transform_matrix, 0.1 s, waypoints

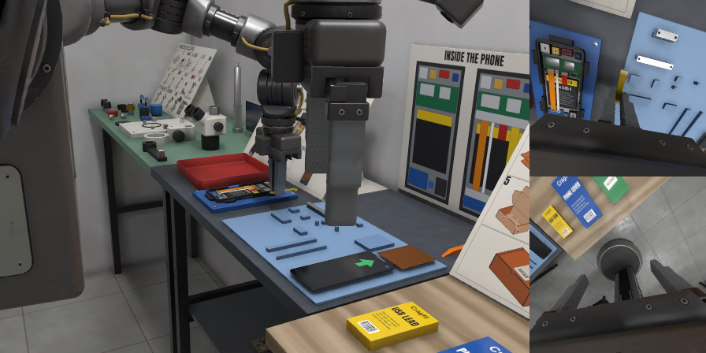R 318 -161 1061, 0 0 -100, -31 -95 0, 110. L 524 451 835, 0 0 -100, 13 -99 0, 10. Base. Camera 135 -508 1188, 34 89 -30, 94 -35 1
right matrix: 0.950 -0.312 -0.003 0.318 -0.312 -0.950 -0.002 -0.161 -0.003 0.003 -1.000 1.061; gripper: 0.110
left matrix: 0.992 0.128 0.005 0.524 0.128 -0.992 0.001 0.451 0.005 0.000 -1.000 0.835; gripper: 0.010
base: 0.000 0.000 0.000

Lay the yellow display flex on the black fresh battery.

right matrix: 0.947 -0.321 -0.002 0.317 -0.321 -0.947 0.000 -0.161 -0.002 0.000 -1.000 1.061
left matrix: 0.992 0.128 -0.002 0.482 0.128 -0.992 0.003 0.531 -0.001 -0.003 -1.000 0.821; gripper: 0.009
